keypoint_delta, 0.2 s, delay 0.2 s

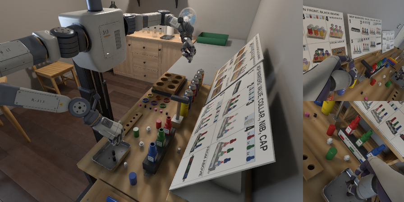R -155 536 430, 1 100 0, 99 -1 -13, 1, tips 15 35 124, 16 58 125, 7 44 65, -10 42 57, -22 41 52. L 159 317 805, -56 64 -52, -68 0 74, 0, tips 33 -78 95, 28 -110 121, 5 -40 64, -9 -38 59, -22 -37 55. Base. Camera 601, 0 60 80, 100 1 0

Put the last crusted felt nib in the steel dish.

R501510500503499498494499500t501506498i501493498m500500500r500500500l500500500 L500500500t500500500i500500500m500500500r500500499l500500500 B500500500
